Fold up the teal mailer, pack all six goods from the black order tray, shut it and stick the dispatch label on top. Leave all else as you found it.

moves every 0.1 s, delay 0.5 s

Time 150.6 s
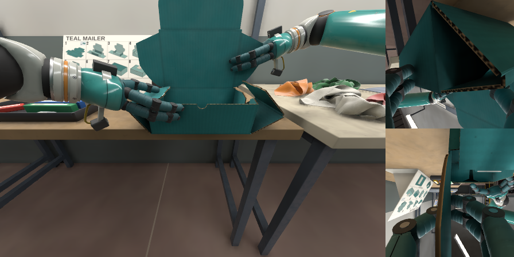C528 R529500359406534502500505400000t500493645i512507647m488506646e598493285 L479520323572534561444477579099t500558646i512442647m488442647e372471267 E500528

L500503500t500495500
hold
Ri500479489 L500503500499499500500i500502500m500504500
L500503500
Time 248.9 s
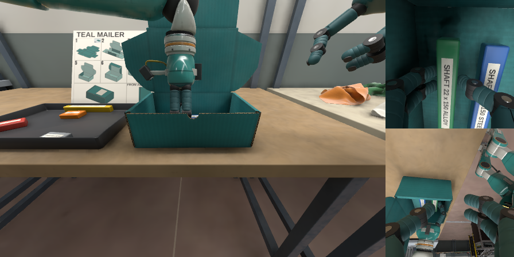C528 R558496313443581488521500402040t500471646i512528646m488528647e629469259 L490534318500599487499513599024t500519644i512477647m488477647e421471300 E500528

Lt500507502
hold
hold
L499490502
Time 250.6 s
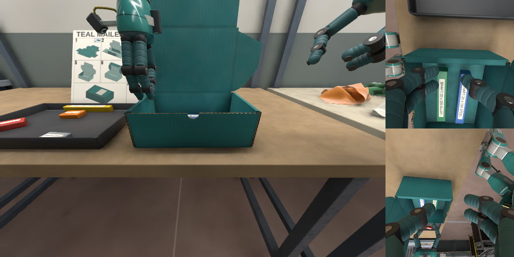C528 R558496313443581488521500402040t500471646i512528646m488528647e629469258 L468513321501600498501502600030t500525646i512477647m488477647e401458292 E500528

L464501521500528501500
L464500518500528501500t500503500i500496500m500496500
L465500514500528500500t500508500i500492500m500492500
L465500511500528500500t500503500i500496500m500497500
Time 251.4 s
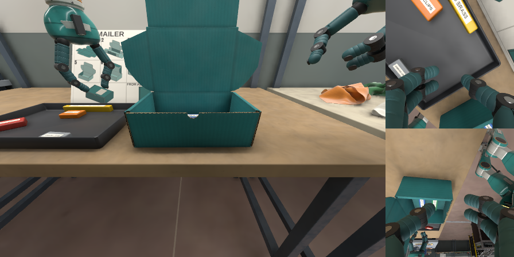C528 R558496313443581488521500402040t500471646i512528646m488528647e629469258 L430512336500600499566500576031t500525646i512477647m488476647e383457280 E500528

L474500504500521500500t500510500i500490500m500490500
L481500503500516500500t500512500i500487500m500487500
L490501501
L497500500500502501500
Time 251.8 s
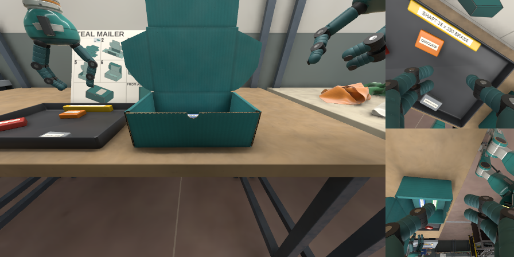C528 R558496313443581488521500402040t500471646i512528646m488528647e629469258 L413513341500600500593500537048t500533646i512468647m488468647e378457275 E500528

hold
hold
L500513500500501500500t500499500
L499526500t500494500i500504500m500503500
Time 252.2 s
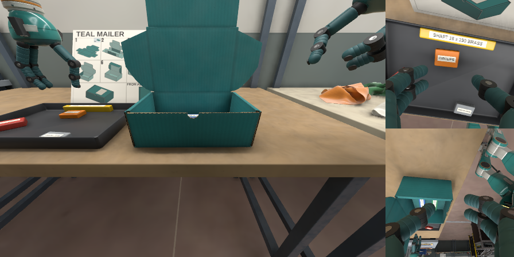C528 R558496313443581488521500402040t500471646i512528646m488528647e629469258 L402512342500600500600500509071t500545646i512457647m488457647e377457273 E500528

L499533500t500496500i500503500m500502500
L499533500i500504500m500504500e500511501
L499529499t500493499i500506499m500506499e500508500
L499524499t500481497i500515499m500515499
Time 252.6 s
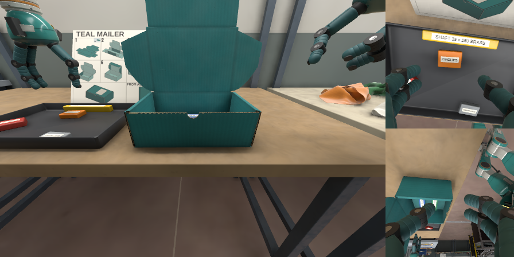C528 R558496313443581488521500402040t500471646i512528646m488528647e629469258 L402512342500600500600500509080t500549646i512452647m488452647e377457273 E500528

L500520500t500499500i500503500m500503500
L500518500t500506500i500497500m500497500
L500510500t500512501
L500504500t500496500i500505500m500505500
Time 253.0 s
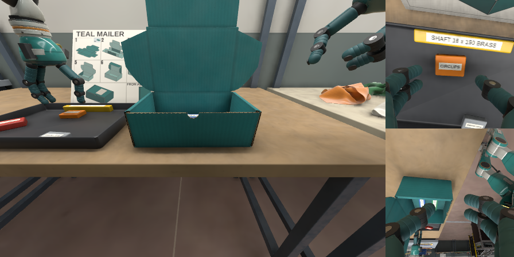C528 R558496313443581488521500402040t500471646i512528646m488528647e629469258 L402525342500600500600500508074t500545646i512454647m488454647e377462273 E500528

Lt500491500i500509500m500507500
Lt500494500i500504500m500504500
L499503499t500482497i500513498m500515498
Lt500471491i500522495m500524495
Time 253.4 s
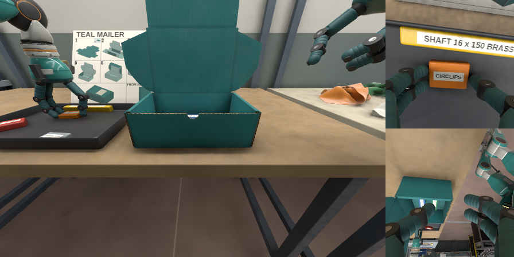C528 R558496313443581488521500402040t500471646i512528646m488528647e629469258 L402535342500600500600500508063t500541645i512460646m488460646e377465273 E500528

Lt500468489i500525494m500526494
L499501500t500469490i500525494m500526494
L499493500
L500483500t500470490i500524494m500525494
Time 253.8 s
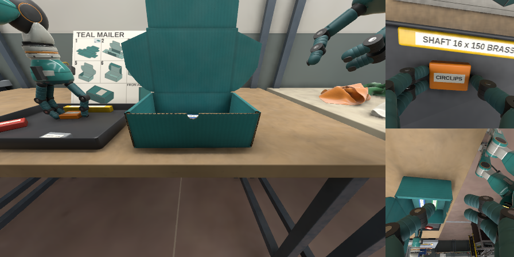C528 R558496313443581488521500402040t500471646i512528646m488528647e628469258 L402535342500600500600500508057t500538645i512464646m488463646e377466274 E500528

L500475500t500471491i500523494m500524494
L500473500
L500469500t500473491i500522494m500523494
L500468500t500473492i500522495
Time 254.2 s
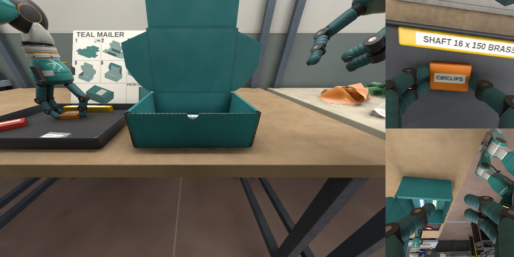C528 R558496313443581488521500402040t500471646i512528646m488528647e629469258 L402535342499600500600501508049t500533644i512467646m488467646e377465273 E500528

L500473500
L500480500i500521495m500522495
L500489500
L500497500
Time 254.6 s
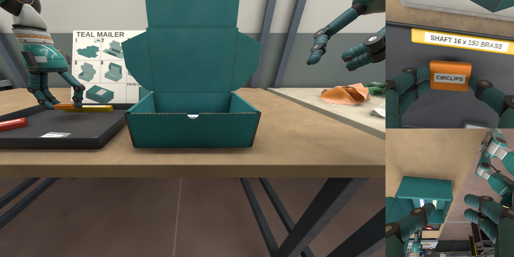C528 R558496313443581488521500402040t500471646i512528646m488528647e629469258 L402526342500600500600500508049t500533644i512467646m488467646e376462273 E500528

hold
Lt500474493
L502500500500499500500
L510500499500493500500
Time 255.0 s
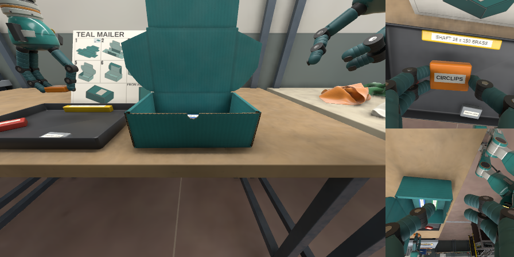C528 R558496313443581488521500402040t500471646i512528646m488528647e629469258 L402513342500600500600500508049t500533645i512467646m488467646e376457272 E500528

L519500497500486500500
L528499496500479499500t500475492i500520495m500521495
L533499495500474499500m500520495
L536499494500472500500t500476493i500519496e509497510
L536500493500472500500
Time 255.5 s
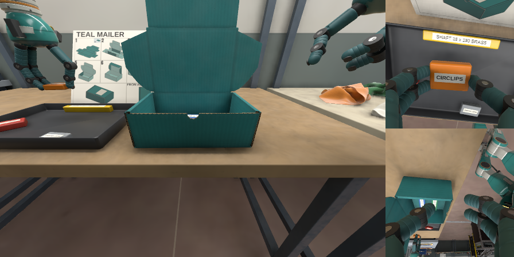C528 R558496313443581488521500402040t500471646i512528646m488528647e629469258 L402513342500600500599500510049t500533645i512467646m488467646e377457273 E500528

L536499491500471499500
L536499488500471499500
L536499485500472499500
L536500482500472499500
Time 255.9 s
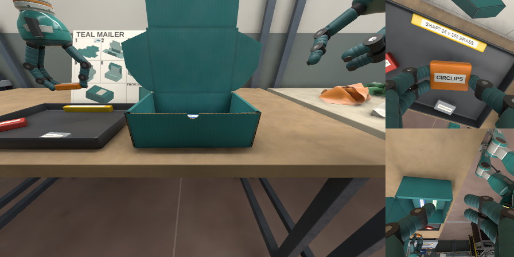C528 R558496313443581488521500402040t500471646i512528646m488528647e629469258 L415513340500600500591500542049t500533645i512467646m488467646e380457276 E500528

L537500479500471499500
L538500478500472499500
L543499478500473499500
L548500479500474499500e524498518
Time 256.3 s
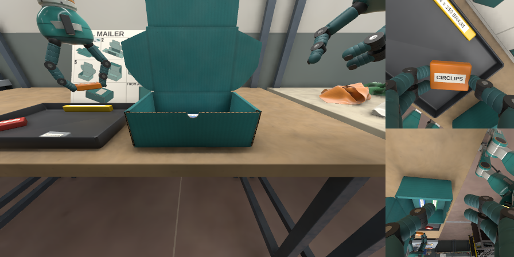C528 R558496313443581488521500402040t500471646i512528646m488528647e629468259 L429512336500600500569500573049t500533645i512467646m488467646e382456279 E500528

L552500485500479499500
L555499490500486499500
L555500496500492500500
L555500501
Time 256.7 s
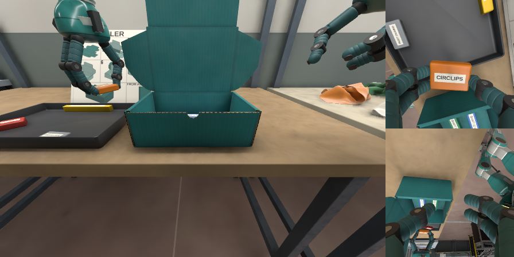C528 R558496313443581488521500402040t500471646i512528646m488528647e629468259 L445512328500600500533500595049t500533645i512467646m488467646e386457283 E500528

L555500503501500499500
L556500503
L555500502501500499500
L554502502502500500500
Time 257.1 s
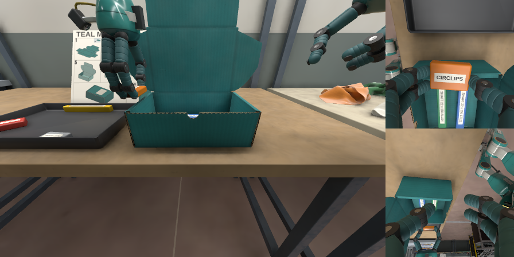C528 R558496313443581488521500402040t500471646i512528646m488528647e629469258 L467512321500600501502499600049t500533645i512467646m488467646e399457292 E500528

L544512502503500500500
L532522500503500499500
L516527500503500499500
L505526500
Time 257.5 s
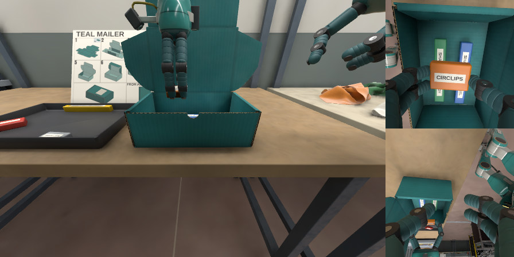C528 R558496313443581488521500402040t500471646i512528646m488528647e629469258 L495512322500600502500498600049t500533645i512467646m488467646e426458301 E500528

L500523500
L500519501
L500512501
Lt500482496i500514497m500515497
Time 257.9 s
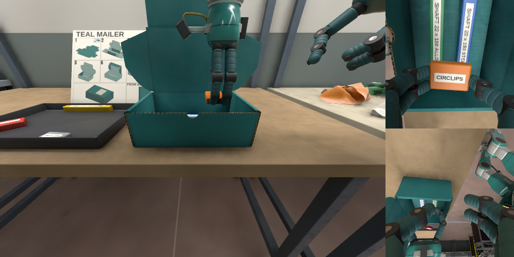C528 R558496313443581488521500402040t500471646i512528646m488528647e628469259 L512519323500600505500495600049t500533645i512467646m488467646e440462302 E500528

Lt500494499i500505499m500505499
Lt500501500i500499500m500499500
Lt500502500i500497500m500498500
Lt500502499i500496500m500496500
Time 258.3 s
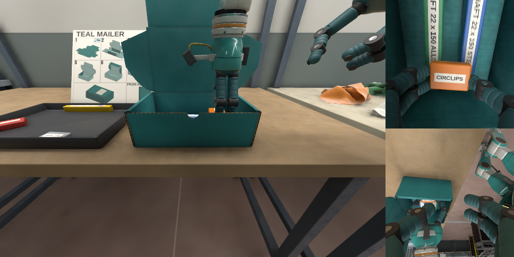C528 R558496313443581488521500402040t500471646i512528646m488528647e629469258 L512528323500600506500494600049t500533645i512467646m488467646e440467302 E500528

Lt500502500i500496501
Li500496501m500496501
Li500495501m500496500
Lm500496501
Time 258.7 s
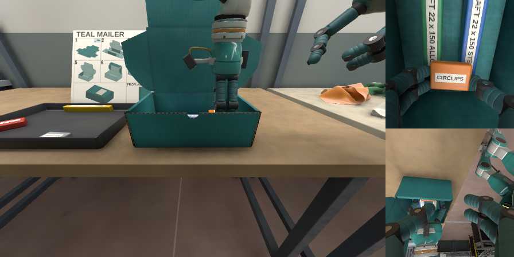C528 R558496313443581488521500402040t500471646i512528646m488528647e629469258 L512528323500600506500494600051t500535645i512467646m488467646e440467302 E500528

Li500494501m500496501
Li500494501m500496501
Li500494501
Li500494501m500496500
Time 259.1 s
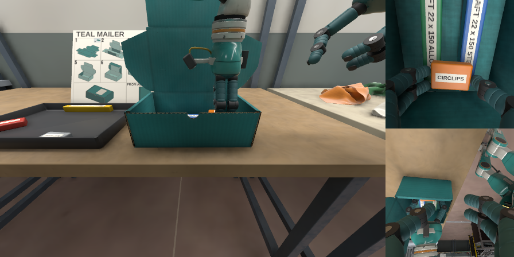C528 R558496313443581488521500402040t500471646i512528646m488528647e629469258 L512528324501600507500493600056t500538645i512466646m488465646e440467302 E500528

Li500494501
hold
L499501499
L499490499i500494501m500501500
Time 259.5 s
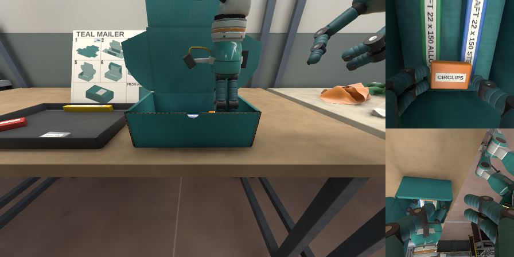C528 R558496313443581488521500402040t500471646i512528646m488528647e629469258 L512528324501600506500494600058t500538645i512464646m488463646e440467302 E500528

L498476499m500503500
L491467498499500500500i500501500
L480467496496500500500i500504499m500502500
L465479497
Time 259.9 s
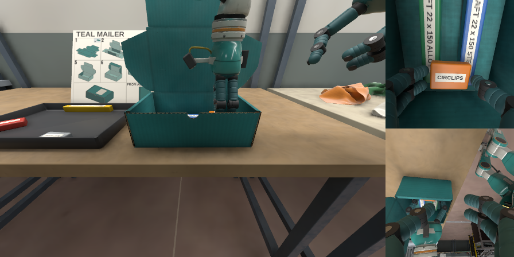C528 R558496313443581488521500402040t500471646i512528646m488528647e629469258 L512528323500600506500494600060t500538645i512462646m488460646e440467302 E500528

L452492498e455492495
L446498498499500501500i500501500
L445498498498500501500
L445499498
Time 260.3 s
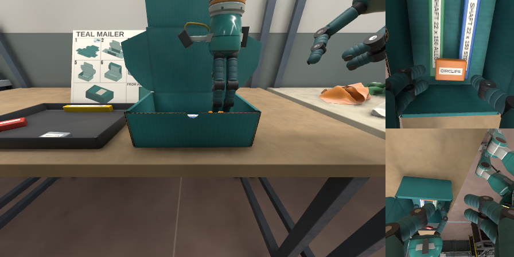C528 R558496313443581488521500402040t500471646i512528646m488528647e628469258 L508516322501600504500496600060t500538645i512460647m488462646e436460302 E500528

L445499499499501500500
L445499497499505500500
L446499496499510501500t500502500i500498500m500498500
L452499495499518501500
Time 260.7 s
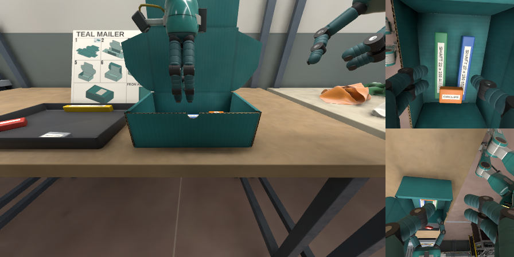C528 R558496313443581488521500402040t500471646i512528646m488528647e629469258 L486513321500600502500498600059t500538645i512462646m488462646e415458298 E500528

L458500493499524501500t500504500i500497500m500497500
L467500493499527501500
L474500493500528501500t500503500i500497500m500497500
L478500493500528501500
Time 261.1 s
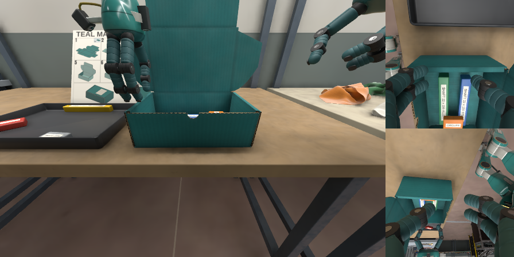C528 R558496313442581488521500402040t500471646i512528646m488528647e629469258 L465513319501600501505499600059t500538645i512462646m488462646e398458291 E500528

L479500493500527501500t500503500i500497500m500497500
L479500493500528501500e485494483
L479500493500528501500t500503500i500497500m500497500e485493482
L479500493500528501500
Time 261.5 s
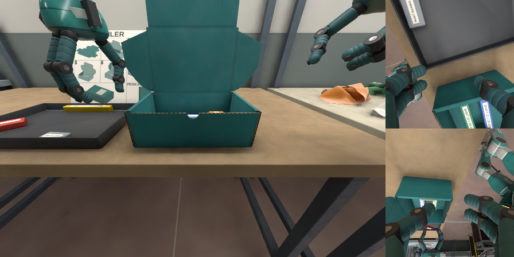C528 R558496313443581488521500402040t500471646i512528646m488528647e629469258 L446513316501600500545500589066t500542645i512459646m488459646e382456279 E500528

L479500493500528500500t500503500i500497500m500497500
L479500493500527500500
L479500492500527501500t500503500i500497500m500497500
L480500493500528501500
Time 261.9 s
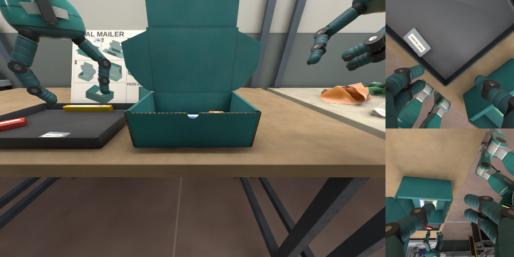C528 R558496313443581488521500402040t500471646i512528646m488528647e629469258 L438513313500600500574500567070t500544645i512457646m488457646e377455273 E500528

L481500493500526501500t500502500i500498500m500497500
L484500495500521500500m500498500
L488500496500515500500
L494500498500508501500
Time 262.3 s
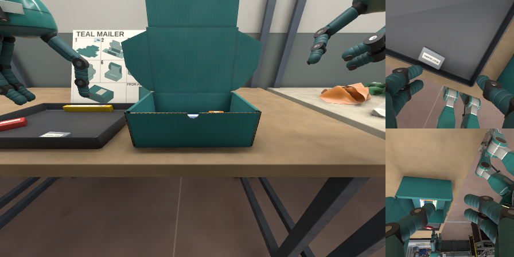C528 R558496313443581488521500402040t500471646i512528646m488528647e629469258 L428513309500600500597500526076t500548645i512454646m488454646e370452263 E500528

hold
hold
L499513501t500499500i500501500m500501500
L499525501t500493500i500505500m500505500
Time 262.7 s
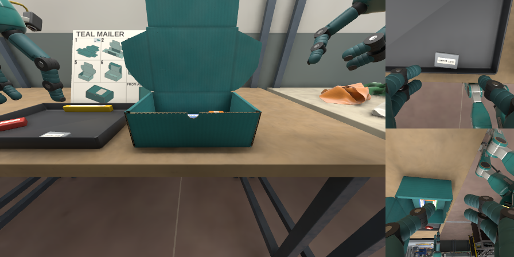C528 R558496313443581488521500402040t500471646i512528646m488528647e629469258 L422513307500600500600500496080t500549645i512452646m488452646e367451257 E500528

L499532501500501499500t500496500i500504500m500504500
L498534502t500491500i500507500m500507500e501509504
L499530501500501500500t500481498i500515499m500515499
L500523500t500501500i500500501m500501500
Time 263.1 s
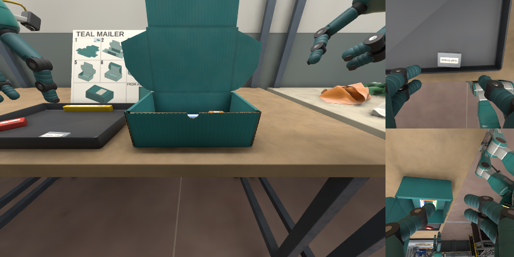C528 R558496313443581488521500402040t500471646i512528646m488528647e629469258 L421513307499600501600501491080t500549645i512452646m488452646e367451256 E500528

L500519500i500496500m500497500
L500518500
L500510500
Lt500495500i500505500m500505500
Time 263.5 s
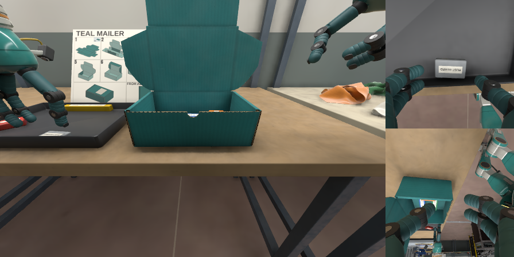C528 R558495313443581488521500402040t500471646i512528646m488528647e629468259 L420528307500600500599500490062t500539645i512460646m488459646e367455258 E500528

Lt500488500i500512500m500512500
Lt500488500
Lt500494500i500504500m500505500
Lt500482496i500513498m500513498
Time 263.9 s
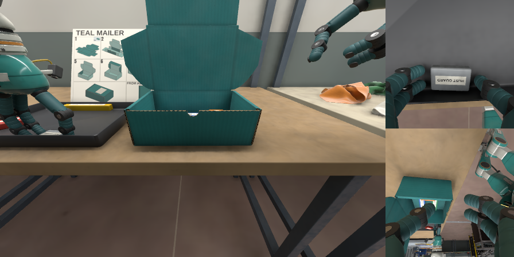C528 R558495313443581488521500402040t500471646i512528646m488528647e629468259 L420534307500600500599500490069t500544645i512457646m488458646e367458259 E500528

Lt500471491i500521495m500521495
Lt500469489i500524494m500524494
Lt500470489i500526493m500526493
Lt500471490m500525494
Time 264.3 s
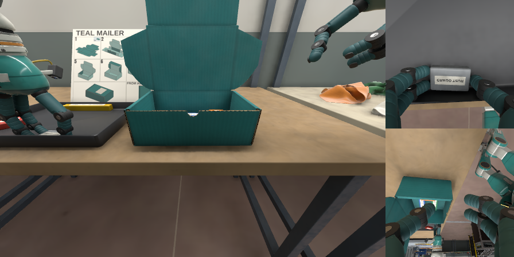C528 R558495313443581488521500402040t500471646i512528646m488528647e629468259 L420534307500600500599500490053t500536646i512466646m488466646e367458259 E500528

Lt500473491i500525494m500524494
L500500500i500524494
L500492500t500474492i500523494m500523495
L500483500
L500476500m500522495
